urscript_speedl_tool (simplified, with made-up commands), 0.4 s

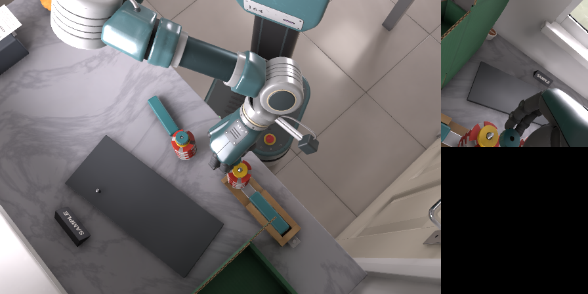R 23 826 193, 2 100 0, -80 2 -59, 20, tips 15 29 124, 24 64 126, 6 64 125, -10 43 56, -22 42 51. Camera 981, -1 97 25, 100 1 0

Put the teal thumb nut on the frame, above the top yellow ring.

speedl(in_tool([0.047, -0.001, 0.011, 0.01, 0.03, -0.02]), a=5)
rq_move(243)
set_thumb([0.000, 0.000, 0.000])
set_index([0.000, 0.000, 0.000])
set_middle([0.000, 0.000, 0.000])
set_ring([0.000, 0.000, 0.000])
set_little([0.000, 0.000, 0.000])
